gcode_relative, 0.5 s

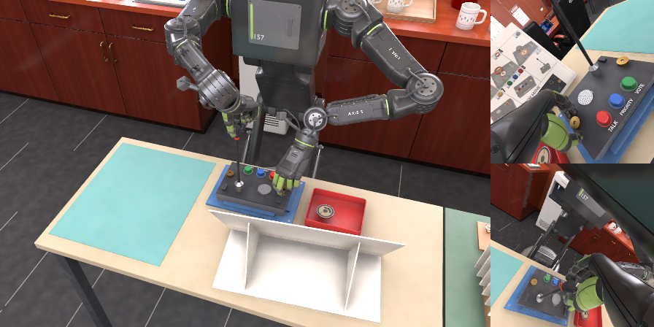R 475 13 1082, -1 0 -100, -99 13 1, 17, tips 15 30 124, 24 63 125, 6 61 126, -10 40 66, -21 39 59. L 429 143 860, 0 0 -100, -94 34 0, 32, tips 15 -23 124, 24 -69 125, 6 -70 125, -10 -40 66, -22 -39 60. Base. Camera 1280 328 1789, -68 -25 -69, -32 95 -2

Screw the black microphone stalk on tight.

T1 G91 G1 X-0.3 Y-0.2 Z-0.4 A0.0 B0.0 C-11.4 S0.4
T1 M100 (thumb) 0.9 10.6 -3.5
T1 M100 (index) -1.0 -4.5 -1.4
T1 M100 (middle) 0.0 -6.0 -2.5
T1 M100 (ring) 0.0 -0.1 -3.2
T1 M100 (little) -0.2 -0.2 -3.3
T2 G91 G1 X0.0 Y-0.2 Z0.0 A0.0 B0.0 C0.0 S34.4
